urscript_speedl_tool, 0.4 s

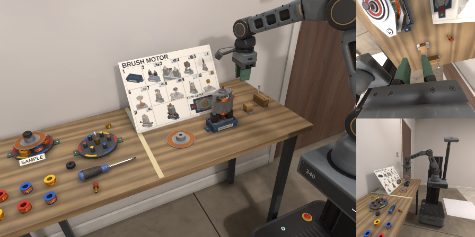R 233 441 946, 1 100 -1, -26 2 97, 28. Base. Camera 634, -3 56 83, 100 6 0

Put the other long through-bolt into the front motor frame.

speedl(in_tool([-0.081, 0.058, 0.017, 0.00, -0.01, -1.05]), a=5)
rq_move(179)
set_base([0.000, 0.000, 0.000])
